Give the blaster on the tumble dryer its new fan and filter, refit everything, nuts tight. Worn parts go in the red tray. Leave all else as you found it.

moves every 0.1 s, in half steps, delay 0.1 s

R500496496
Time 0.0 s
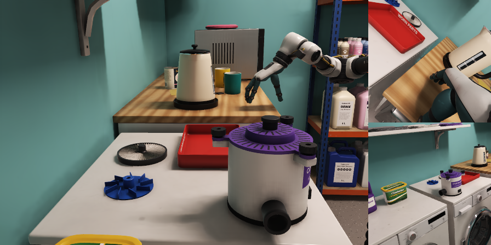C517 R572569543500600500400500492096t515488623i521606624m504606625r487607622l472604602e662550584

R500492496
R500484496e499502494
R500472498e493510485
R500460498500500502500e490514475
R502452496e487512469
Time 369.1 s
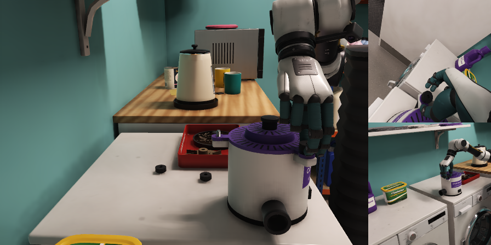C517 R548549374499600500514500401035t515522625i524572626m506572626r491540566l479539559e585526459

R502494500500380498500t500505500i500494500m500494500
R504494502498394498500t500505500i500493500m500494500
R504492502498422498500i500494500m500494500
R504494502500458500500t499499500i500493500m500494500
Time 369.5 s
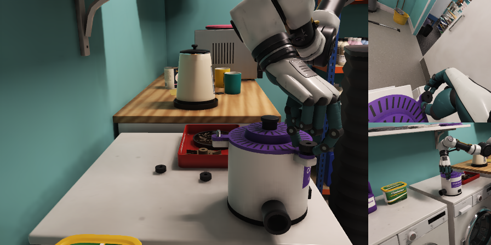C517 R548549374500600500574499433023t516526625i524564626m506565626r491540566l479539559e576511449

R504494502500484500500t499503499i499497499m500498499
Rt500510498i499496499m500497498r499500498l500500499
R502496504500500500500t500516496i499495498m500495497r500500497l500500497
Rt501517495i499493497m500493497r500500497l501500497
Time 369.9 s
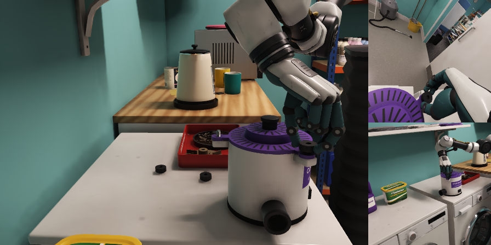C517 R548549374500600500579499438021t516527625i524563626m506564626r490540565l479539558e576508448

Ri499492497r500500497
Rt501515496r500500497l501501498
R504496502r500500497l500500498
Rr500500497l500500498
Ri498492498r500500497l500500498
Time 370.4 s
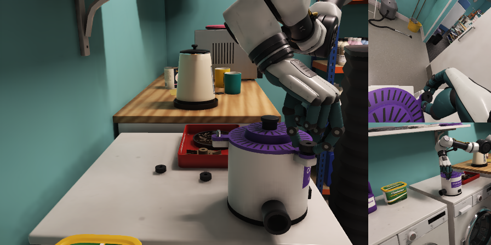C517 R548549374500600500579500438020t516528624i525562625m506564626r490540561l479539555e576508448

hold
Rr500501498l500501498
R502496502500504500500
R502496502500528500500
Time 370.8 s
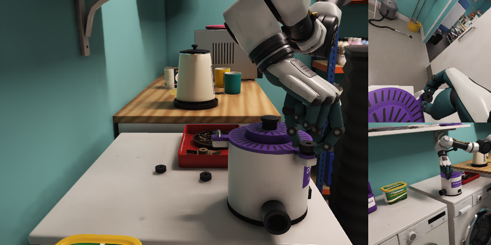C517 R548549374500600500578499438020t516528624i524562626m506564626r491540558l479540552e576509448

R502496502500560500500r499501499l500501499
R504498502500592500500
R504498502502612500500
R504498502500622500500r500502499
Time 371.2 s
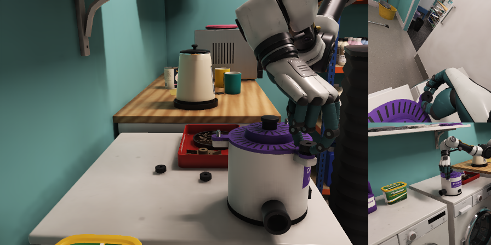C517 R548549374500600500537500407020t515528624i524563626m506564626r490541557l478541551e580522457

R502498502500626500500
R502498502500626500500
R502498502502626500500
R504498502502626500500
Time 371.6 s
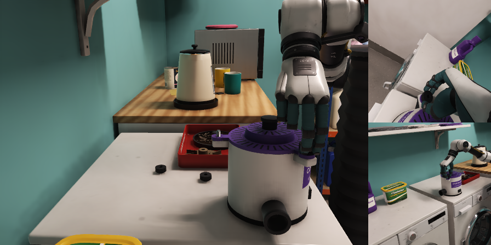C517 R548549374501600499457500410020t515528624i524563626m506564626r490543556l478541551e596531458

R504498502504628500500
R504498502504628500500
R504498502504626500500
R504498504504624500500t502514497i498491497m499491497
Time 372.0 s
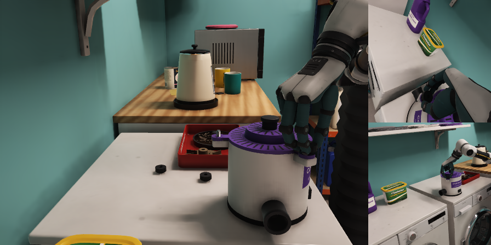C517 R548549373501600499404501471020t516528624i524563626m506564626r490543556l478541551e607526448

R504498504504622500500
R504498502504610500500
R506498503504596500500t501512497i499492498m500494498
R506496505502564500500t500505499i500497499m500498499
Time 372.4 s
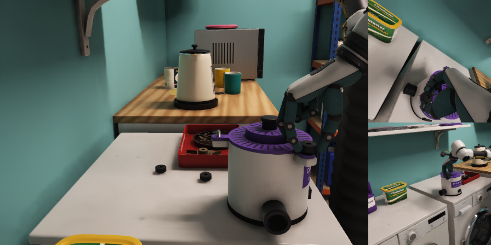C517 R548549373500600500410500543020t516528625i524563626m506564626r490543556l478541551e605510436

Rt500499500i500501500m500501500
R506498505500486498500t500497500i500503500m500503500
R506498503500448500500t500496500i499505500m500504500
R504498502500414500500t499492500i499510500m500509500r500498503l500500502
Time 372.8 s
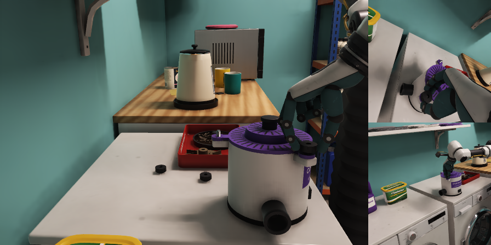C517 R548550374501600500409501542027t517525625i524567626m506567626r490543556l478541551e605511436

R502496502498394500500t499495499i499510499m500507499r500497504l500499503
R500494502498382500500i500505499r500498506l501498506
R502496502500378502500t499500500i500500499
R502496500500376502500i500498500r500500502l500500503
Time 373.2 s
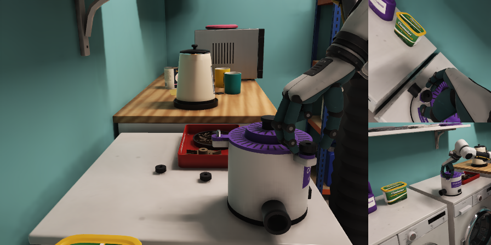C517 R548549374501600500405501470039t516520624i524575625m506574625r490540562l479539557e607526448

R502496500500374502500r500500502l500500502
R502494500498374502500r500500502l500500502
R504496502498374500500r500500502
R504496502498374500500r500500502
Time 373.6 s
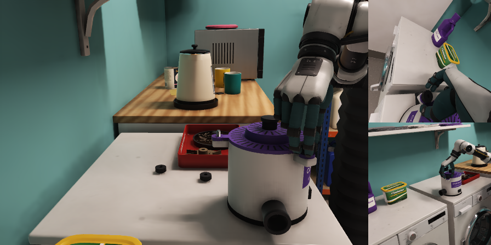C517 R548549374500600500457500410038t515520625i523573625m506574625r490540564l478539559e597531458

R502496502500374500500t500502500
R502494500500374498500t500506500i500496501m501496501
R502496500500374498500
R502494500498382498500t500505500i500495500m500495500
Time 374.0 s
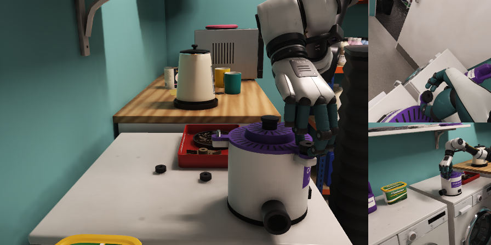C517 R548550374499600500538501408031t515525625i523570626m507571626r490540566l478539559e581522457

R504494502498398498500t500505500i500493500m500494500
R504492502500430498500t500505500i500493500m500494500
R506494503500464500500t500500499i500493500m500495500
Rt499503499i500497499m500499499
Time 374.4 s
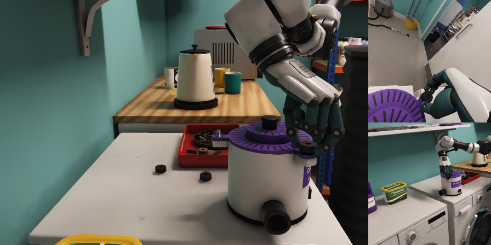C517 R548549374500600500578500438023t516526625i524564626m506565626r490540566l478539559e576508448

Rt499509497i500496498m500497498r500500499
Rt500516496i499495498m500496498r500500497l500500497
Rt501518495i499494498m500494498l501500497
Rt501516496i499493498r500500497
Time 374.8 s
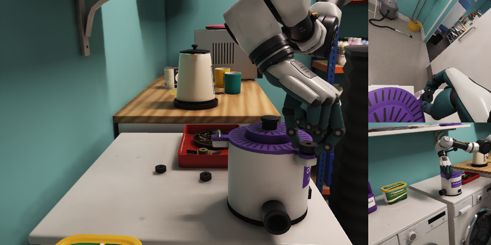C517 R548550374500600500579500438021t516528624i524563625m507565625r490540563l479540557e576509448

R502494500500520500500m499493498r500500497l501501498
R502494500500550500500l500500498
R504496502500584500500r500500497l500500498
R504496502500608500500l500500498
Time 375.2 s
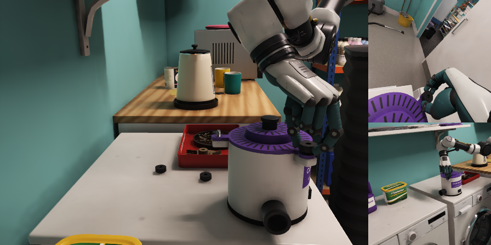C517 R548549374500600500558500419020t516529624i524563625m506565625r490540560l479540555e578517454

R504496500500620500500m500493497r500501497l500501498
R502496500500624500500
R502496500500626500500
R502496502500626500500r500501499l500501498
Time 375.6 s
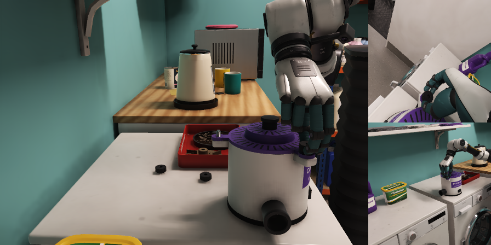C517 R548550374501600500482500402020t515529624i524563625m506565625r490541558l478541553e591530460

R502496502502626500500
R502496502502626500500
R502496502504626500500r499501499
R502496504504626500500
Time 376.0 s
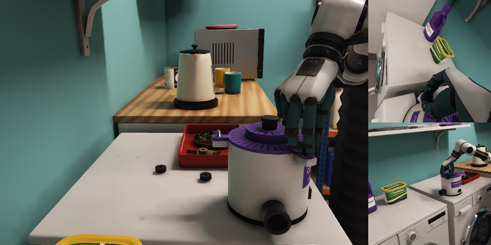C517 R548550373501600499415501447020t515529624i524563626m506565625r490542557l478542551e606529452

R502496504504626500500
R502496504502624500500
R504496504502614500500
R504496504502602500500
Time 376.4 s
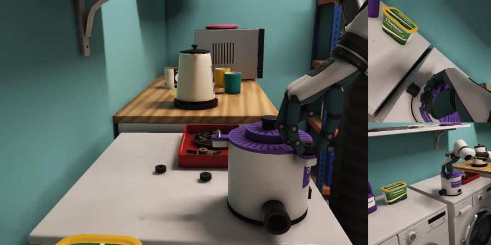C517 R548550373501600499403501524020t516529624i524563626m506565625r490542556l478542551e607516439

R504496504502576500500t501507498i499496499m500496499
R503496506502542500500t499500500i500499500m500499500
R503496506500498498500t500498500i500502500m500502500
R504496504500456498500t500497500i500504500m500504500
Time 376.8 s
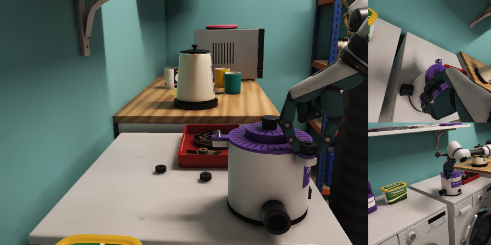C517 R548549374500600500415500553023t516527625i525564626m506566625r490542556l478542551e604506433

R504496504500422500500t500493500i500510500m500509500r500499502l500499501
R504498502500400500500t499493500i499509500m500506500r501497503l501497503
R502498502500386500500t499496500i499505500r500499506l501498505
R502498500498378500500r500500504
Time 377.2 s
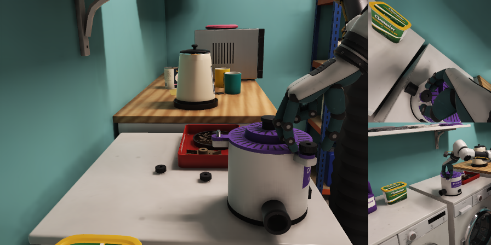C517 R548550374501600500400501497038t515520625i524574626m506573625r490540560l479539554e608522444

R502496502498374502500r500500503l500500502
R502496502498374502500i500499500r500500502l500500502
R502496502498374502500r500500502
R502496500498372500500r500500502l500500502
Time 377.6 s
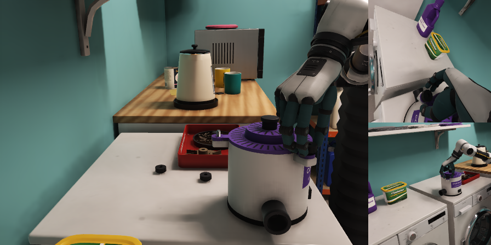C517 R548550374500600500435500424038t515520625i524573626m506573625r490540563l478539557e602531456

R504496500500374500500r500500502
R504496500500374500500r500500502l501500502
R504496500500374500500t500506500i500494500m500495500
R502496502500372498500
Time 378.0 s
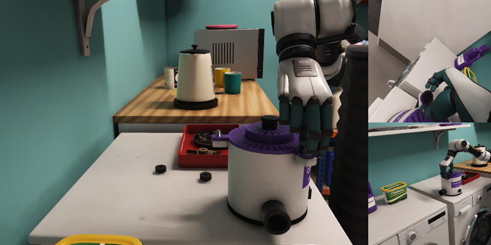C517 R548550374499600501512501401035t515521625i524572626m506572625r490540566l479539559e585527459

R502494502498380498500t500505500i500493500m500495500
R502494502498394498500t500505500i500493500m500495500
R504494502500418498500t500505500i500493500m500495500
R504494502500454498500t500500499i500498500m500495500
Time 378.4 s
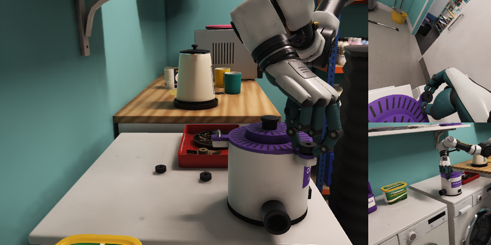C517 R548550374500600500573500432023t515527625i524564626m506565626r490540566l479539559e576511449

R504494502500482500500t500502500i500496499m500499500
Rt500509498i499494498m500498499r500500499l500500499
Rt500515497i499492498m500496498r500500497l500500497
Rt501517495i498491497m500494497
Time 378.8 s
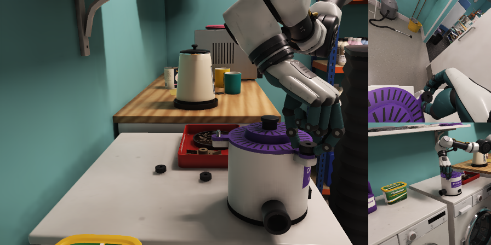C517 R548550374500600500579500438021t515528625i524563626m506564626r490540565l479539558e576508448

Rr500500497l501500497
R504496502500512500500i498489497m500493497r500500497
R504496502500540500500l501501498
R504496502500574500500r500500497l500500498
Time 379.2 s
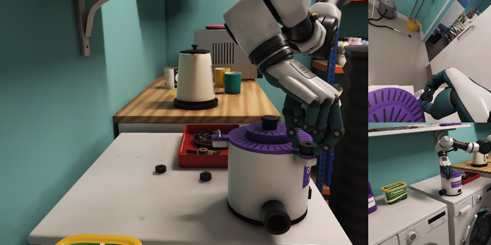C517 R548550374500600500572500431020t515528624i524563626m506564625r490540561l479539555e576512450

R504496502500602500500
R504496502500618500500r500501497l500500498
R504496502500622500500
R502496500500626500500
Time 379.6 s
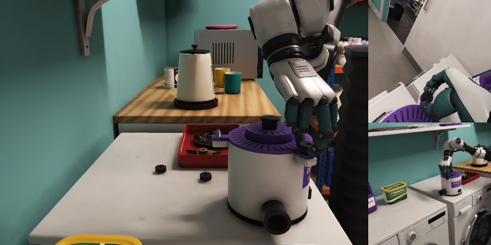C517 R548550374501600500509500400020t514529624i524563626m506565625r490541558l479540553e585527460

R502496502502626500500t504515496m500492497r499501498l500501499
R502496502502628500500
R502496502502628500500
R504496502502626500500m499492497r500502499l500501499
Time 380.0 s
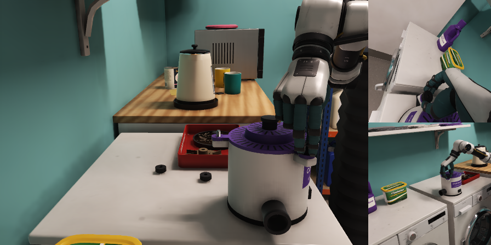C517 R548550374501600499432500426020t515528624i524563626m507565625r490542556l478541551e602531456

R504496502504626500500
R504496502504626500500
R504496502504624500500
R504496502504618500500
